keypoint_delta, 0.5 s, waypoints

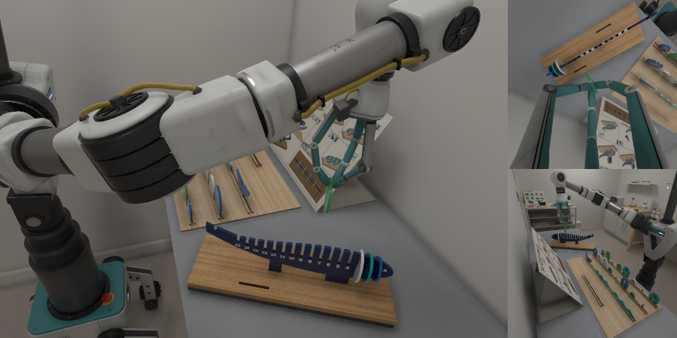R 165 352 460, -7 100 2, -38 -5 92, 1, tips 0 -7 198, 8 4 200, -5 1 198. Base. Camera 1429, 3 59 81, 100 -5 0

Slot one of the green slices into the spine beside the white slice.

R547522426502500494500500502t500510497i482490492m515495494
